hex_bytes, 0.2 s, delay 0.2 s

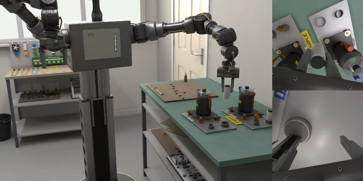R -384 273 1436, 0 100 0, -62 0 -78, 110. L 471 477 1615, 0 100 1, -94 0 33, 34. Base. Camera 666, -1 28 96, 100 3 0

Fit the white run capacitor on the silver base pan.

8008008008008008000009B07E996D7FE802835BCA800800800
